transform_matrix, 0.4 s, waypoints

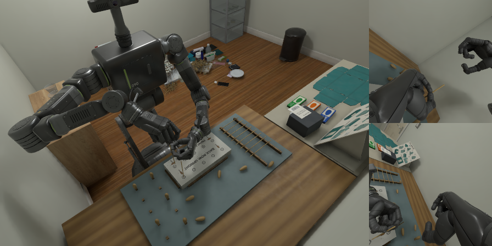R 490 -121 297, 33 5 -94, 74 61 29, 19, tips 16 23 106, 17 70 107, 6 44 74, -10 40 66, -21 39 59. L 442 -105 171, -27 -95 13, -96 26 -3, 0, tips 17 -39 106, 19 -52 108, 6 -45 65, -10 -42 58, -21 -41 52. Base. Camera 929 -308 878, -59 35 -72, 60 80 -10
right matrix: -0.590 0.737 0.329 0.490 0.791 0.610 0.053 -0.121 -0.162 0.291 -0.943 0.297; gripper: 0.019; thumb: 0.016 0.023 0.106; index: 0.017 0.070 0.107; middle: 0.006 0.044 0.074; ring: -0.010 0.040 0.066; little: -0.021 0.039 0.059
left matrix: 0.004 -0.964 -0.266 0.442 0.136 0.264 -0.955 -0.105 0.991 -0.032 0.132 0.171; gripper: 0.000; thumb: 0.017 -0.039 0.106; index: 0.019 -0.052 0.108; middle: 0.006 -0.045 0.065; ring: -0.010 -0.042 0.058; little: -0.021 -0.041 0.052
base: 0.000 0.000 0.000

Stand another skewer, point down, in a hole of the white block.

right matrix: -0.590 0.737 0.329 0.490 0.791 0.610 0.052 -0.121 -0.162 0.291 -0.943 0.297; gripper: 0.020; index: 0.016 0.070 0.107; ring: -0.010 0.040 0.065
left matrix: 0.006 -0.964 -0.266 0.442 0.134 0.264 -0.955 -0.103 0.991 -0.030 0.130 0.168; thumb: 0.018 -0.042 0.104; index: 0.020 -0.048 0.105
